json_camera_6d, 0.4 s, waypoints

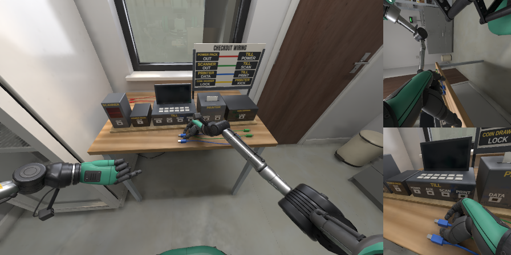R -34 36 669, -67 58 47, -6 -67 74, 13, tips 15 27 124, 15 66 126, 6 44 74, -10 40 66, -21 39 60. L -250 154 480, 18 -1 98, -97 -17 17, 72, tips 15 12 123, 15 -106 124, 6 -44 75, -10 -40 67, -22 -39 60. Base. Head -6 34. Camera 1293, 1 -74 -67
{"right": {"position": [-0.034, 0.036, 0.669], "rotation": [-0.743, -0.461, -0.486, -0.063, -0.675, 0.735], "gripper": 0.013, "thumb": [0.015, 0.027, 0.124], "index": [0.015, 0.066, 0.126], "middle": [0.006, 0.044, 0.074], "ring": [-0.010, 0.040, 0.066], "little": [-0.021, 0.039, 0.060]}, "left": {"position": [-0.250, 0.154, 0.480], "rotation": [-0.169, 0.985, 0.039, -0.969, -0.173, 0.174], "gripper": 0.072, "thumb": [0.015, 0.012, 0.123], "index": [0.015, -0.106, 0.124], "middle": [0.006, -0.044, 0.075], "ring": [-0.010, -0.040, 0.067], "little": [-0.022, -0.039, 0.060]}, "base": [0.000, 0.000, 0.000], "head": [-0.100, 0.601]}

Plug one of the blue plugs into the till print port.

{"right": {"position": [-0.034, 0.038, 0.670], "rotation": [-0.743, -0.461, -0.486, -0.062, -0.675, 0.735], "gripper": 0.013, "thumb": [0.015, 0.027, 0.124], "index": [0.015, 0.066, 0.126], "middle": [0.006, 0.044, 0.075], "ring": [-0.010, 0.040, 0.067], "little": [-0.021, 0.039, 0.060]}, "left": {"position": [-0.250, 0.154, 0.480], "rotation": [-0.169, 0.985, 0.039, -0.969, -0.173, 0.174], "gripper": 0.072, "thumb": [0.015, 0.012, 0.123], "index": [0.016, -0.106, 0.124], "middle": [0.006, -0.043, 0.075], "ring": [-0.010, -0.041, 0.066], "little": [-0.021, -0.039, 0.060]}, "base": [0.000, 0.000, 0.000], "head": [-0.101, 0.601]}
